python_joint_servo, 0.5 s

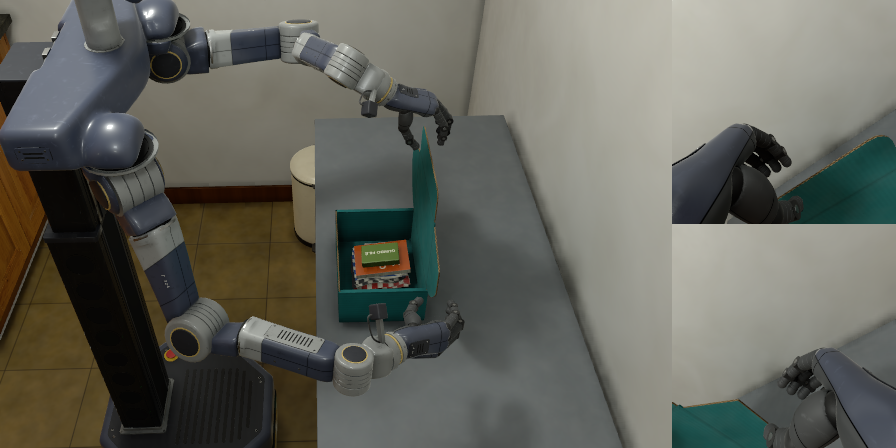R joints 49 35 -30 59 93 -60 -2, 623 -283 1031, 26 93 -26, 96 -27 0, 43, tips 15 18 124, 21 77 125, 4 76 125, -12 77 122, -28 79 109. L joints 13 86 -71 81 36 -83 62, 633 9 1202, 28 0 -96, -96 0 -28, 36, tips 15 -21 124, 21 -72 125, 4 -74 125, -13 -75 122, -27 -76 109. Torso joints 681. Base. Camera 415 -1113 2044, 2 72 -69, 100 -3 0
right.servo_j([0.847, 0.617, -0.522, 1.038, 1.621, -1.055, -0.027])
right.gripper.move(0.043)
right.move_thumb(0.015, 0.018, 0.124)
right.move_index(0.021, 0.077, 0.125)
right.move_middle(0.004, 0.076, 0.125)
right.move_ring(-0.012, 0.077, 0.122)
right.move_little(-0.028, 0.079, 0.109)
left.servo_j([0.222, 1.510, -1.245, 1.412, 0.621, -1.449, 1.074])
left.gripper.move(0.036)
left.move_thumb(0.015, -0.021, 0.124)
left.move_index(0.021, -0.072, 0.125)
left.move_middle(0.004, -0.074, 0.125)
left.move_ring(-0.013, -0.075, 0.122)
left.move_little(-0.027, -0.076, 0.109)
torso.move(0.681)
base.move(0.000, 0.000, 0.000)

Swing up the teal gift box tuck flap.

right.servo_j([0.847, 0.617, -0.522, 1.040, 1.620, -1.056, -0.025])
right.gripper.move(0.044)
right.move_index(0.021, 0.076, 0.125)
left.servo_j([0.235, 1.451, -1.294, 1.418, 0.577, -1.396, 1.110])
left.gripper.move(0.025)
left.move_thumb(0.015, -0.028, 0.124)
left.move_index(0.021, -0.068, 0.125)
left.move_middle(0.004, -0.071, 0.125)
left.move_ring(-0.013, -0.069, 0.122)
left.move_little(-0.027, -0.071, 0.109)
